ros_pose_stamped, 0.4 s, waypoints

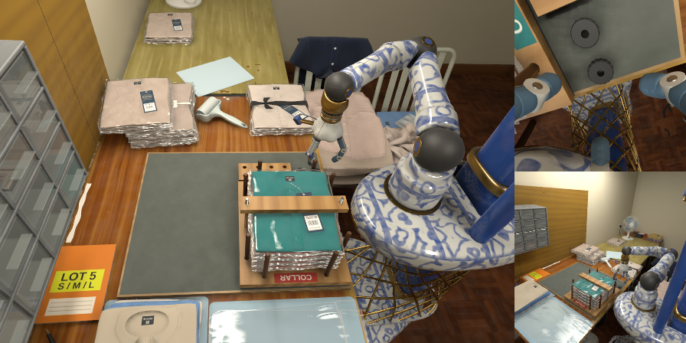R 286 -171 105, 0 0 -100, -80 -60 0, 72, tips 0 -44 147, 38 22 146, -38 22 147. Base. Camera 609 549 856, -12 -66 -74, -99 11 5
pose: {position: {x: 0.2864, y: -0.1709, z: 0.1048}, orientation: {x: 0.894, y: -0.449, z: -0.002, w: 0.001}}
gripper: {position: 0.0717}
thumb: {thumb_x: 0.0000, thumb_y: -0.0439, thumb_z: 0.1468}
index: {index_x: 0.0379, index_y: 0.0220, index_z: 0.1462}
middle: {middle_x: -0.0379, middle_y: 0.0220, middle_z: 0.1465}
base: {forward: 0.0000, left: 0.0000, turn_left: 0.000}

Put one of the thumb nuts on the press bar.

pose: {position: {x: 0.2866, y: -0.1714, z: 0.0949}, orientation: {x: 0.893, y: -0.449, z: -0.001, w: 0.002}}
gripper: {position: 0.0642}
thumb: {thumb_x: 0.0000, thumb_y: -0.0379, thumb_z: 0.1468}
index: {index_x: 0.0329, index_y: 0.0190, index_z: 0.1462}
middle: {middle_x: -0.0329, middle_y: 0.0190, middle_z: 0.1465}
